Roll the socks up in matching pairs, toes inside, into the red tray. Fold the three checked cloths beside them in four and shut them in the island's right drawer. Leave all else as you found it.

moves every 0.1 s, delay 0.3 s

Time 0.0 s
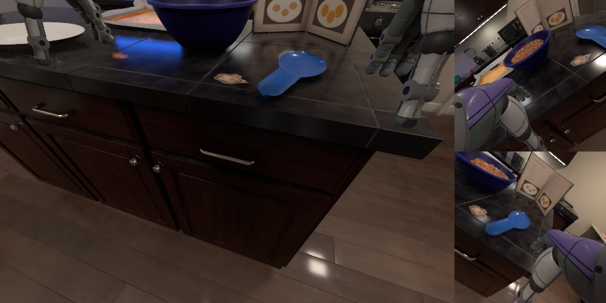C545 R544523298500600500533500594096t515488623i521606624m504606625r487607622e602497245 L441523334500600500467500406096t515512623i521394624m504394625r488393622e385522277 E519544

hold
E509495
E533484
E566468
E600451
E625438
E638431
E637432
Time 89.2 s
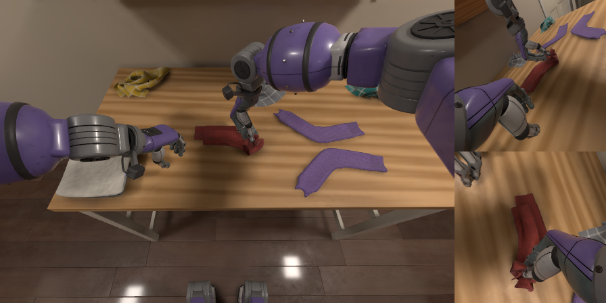C557 R517617337539576448454565561000t515536626i522551626m504551626r487547622e562536304 L463612316501600501443501418032t515477624i521430625m504430625r487430621e385535266 E500557

R498504502
hold
hold
hold
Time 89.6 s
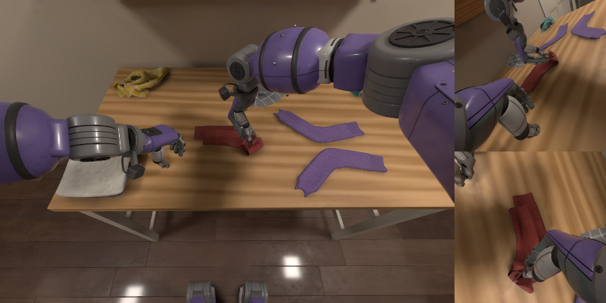C557 R516619339540574446455567559000t515536626i522551626m504551626r487547622e558538304 L463612316501600501443501418032t515477624i521430625m504430625r487430621e385535266 E500557

R500499501t501515495i499492497m500496497r500502500
R500498502501500500500t501506497i499501499m500504498r500508500
R499498502502500501500t500495499i499512501m500512500r499516500
R499498501t500491499i499512499m500512499r500513500
R499498501501500501500t500490500i500512499m500511500r501508499
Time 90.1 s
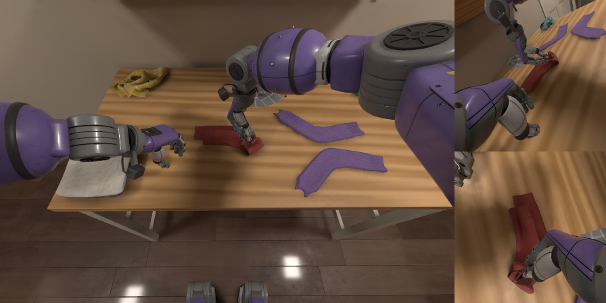C557 R516619339540574447455567560000t515536625i522552626m504551626r488548622e558538304 L463612316501600501443501418032t515477624i521430625m504430625r487430621e385535266 E500557

R499498501501500501500t500495500i500506499m500505500r500506500
R499498501501500501500i500502500r500504500
R499498502501500501500
R499498502501500501500
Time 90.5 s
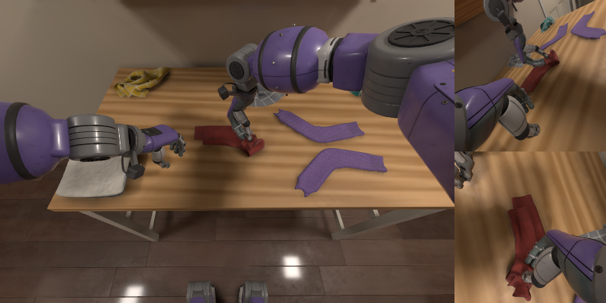C557 R515618340539576448455565561022t515528624i521565625m504565625r488563621e559537304 L463612316501600501443501418032t515477624i521430625m504430625r487430621e385535266 E500557

R499498502501500501500
R498498501
R498498502501500501500
R498498502
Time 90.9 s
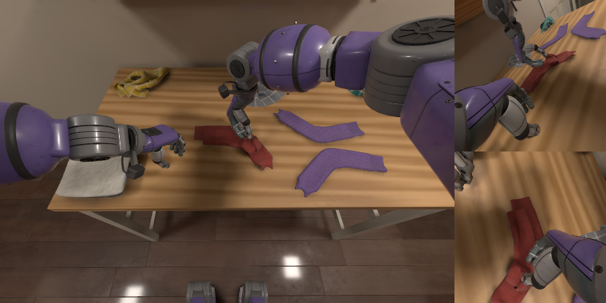C557 R515617341538577449454563562023t515528624i521566625m504566625r488566622e560536304 L463612316501600501443501418032t515477624i521430625m504430625r487430621e385535266 E500557

hold
R500499501501500500500
hold
R500500500
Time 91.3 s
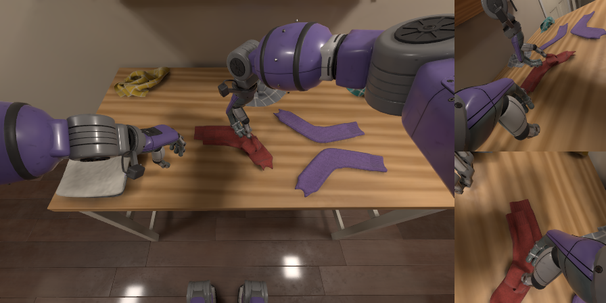C557 R514616341537578450453562563023t515528624i521566625m504566625r488566622e560536304 L463612316501600501443501418032t515477624i521430625m504430625r487430621e385535266 E500557

hold
hold
hold
R499492502505500504500t500494500i500506500m500505500r500506500
R498483503510500508500t500489500i500511500m500511500r500511500e524483497
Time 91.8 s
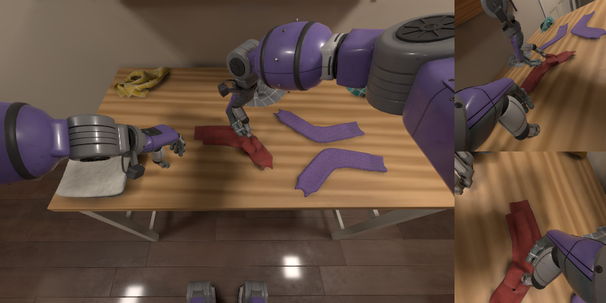C557 R514616342537579451453561563023t515528624i521566625m504566625r488566622e560536304 L463612316501600501443501418032t515477624i521430625m504430625r487430621e385535266 E500557

R498478504513500510500t500487500i500513500m500513500r500512500e529479495
R498481502512500509500r500509500
R501487499512500509500
R504493494511499510500
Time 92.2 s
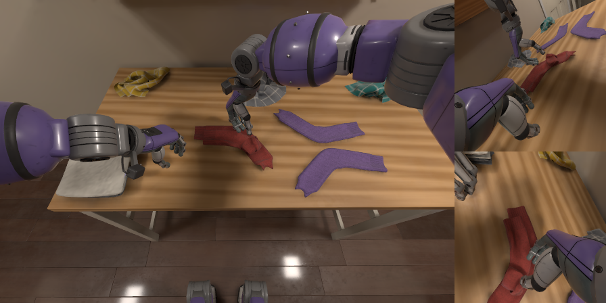C557 R513611343530587461448549570043t515518624i521576625m504576625r488576622e568531303 L463612316501600501443501418032t515477624i521430625m504430625r487430621e385535267 E500557

R507496491512498510500
R507497491512498510500
R507498491511498510500
R507498491511498510500
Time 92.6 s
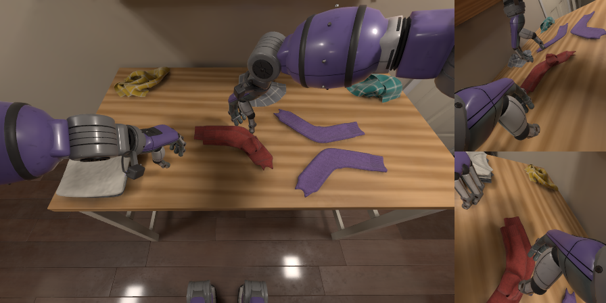C557 R514607342518596477442529576052t515514624i521580625m504580625r487581622e580528299 L463612316501600501443501418032t515477624i521430625m504430625r487430621e385535266 E500557

R507498491511498510500
R507498491512498510500
R506498491512498510500
R506498491512498510500
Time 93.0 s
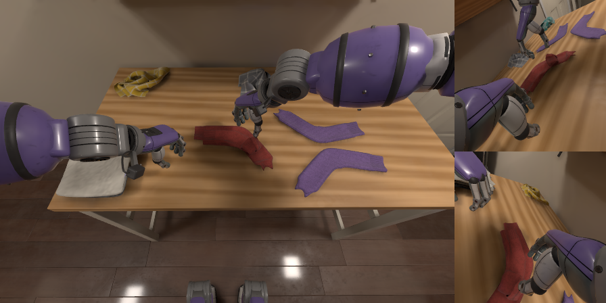C557 R516606339504600494437507577052t515514624i521580625m504580625r487581622e593530292 L463612316501600501443501418032t515477624i521430625m504430625r487430621e385535266 E500557

R507498491511498510500
R507498491512498510500
R507498492512498510500
R507499492511498509500
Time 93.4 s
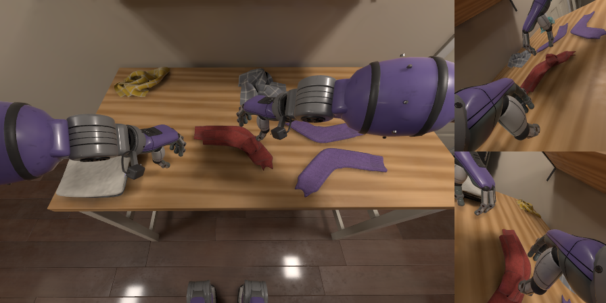C557 R518605336490599511435485575052t515514624i521580625m504580625r487581622e604537283 L463612316501600501443501418032t515477624i521430625m504430625r487430621e385535266 E500557

R504499495507499506500
hold
hold
hold
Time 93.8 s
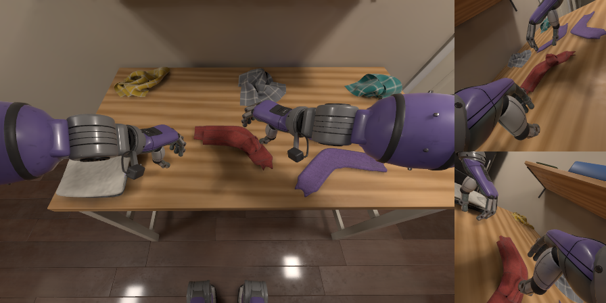C557 R520604333478594525436466569052t515514624i521580625m504580625r487581622e610544272 L463612316501600501443501418032t515477624i521430625m504430625r487430621e385535267 E500557

R500501500
hold
hold
R500501500
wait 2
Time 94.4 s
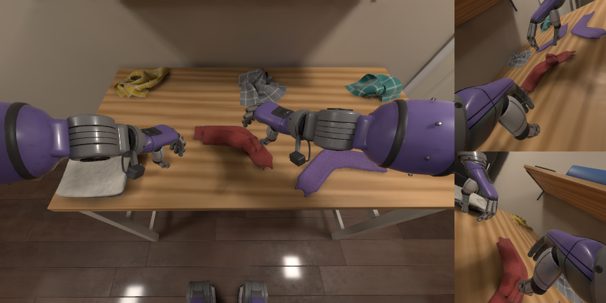C557 R520605333477594525437466569052t515514624i521580625m504580625r487581622e611545272 L463612316501600501443501418032t515477624i521430625m504430625r487430621e385535266 E500557

hold
R505506491496503497500t500506500i500495500m500495500r500495500
R510512483492505494500e501494500
R512515480491506493500t500506500i500495500m500495500r500495500e502493500
R512515480491506492500t500504500i500496500m500495500r500495500e501496500
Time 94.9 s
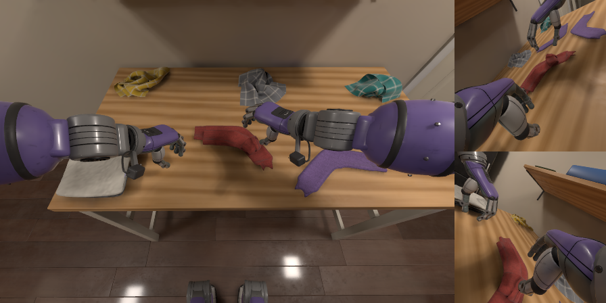C557 R520605333477594525437466570051t515514624i521580625m504580625r487581622e611545272 L463612316501600501443501418032t515477624i521430625m504430625r487430621e385535266 E500557

R512516480490506492500t500501500i500499500m500499500
R511515481491506493500t500505499i500497500m500498499
R508515487494504495500t499500500i500501500m500499500
R504514494t500504500i500498500m500498500
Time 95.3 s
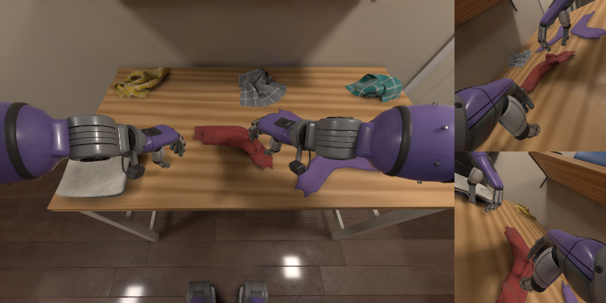C557 R526611324489598514441482578037t515521624i521573625m504573625r488574622e611543272 L463612316501600501443501418032t515477624i521430625m504430625r487430621e385535266 E500557

R501514497t500499500
R501513498t500503500
R501511499t500499500
R500509500t500499500
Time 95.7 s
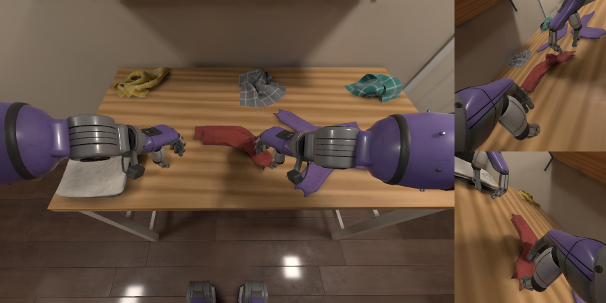C557 R529618319495600507444492582033t515523624i521572625m504572625r488572622e611545271 L463612316501600501443501418032t515477624i521430625m504430625r487430621e385535267 E500557

R499509500
R500509500
R500506500
hold
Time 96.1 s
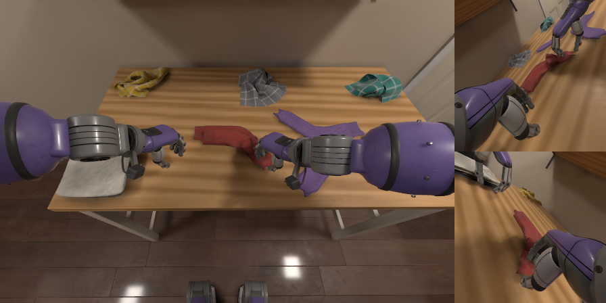C557 R529622319495600507443492582033t515523624i521571625m504571625r488572622e610548271 L463612316501600501443501418032t515477624i521430625m504430625r487430621e385535267 E500557

hold
hold
R500503500t500504500i500496500m500495500r500495500
R500503501
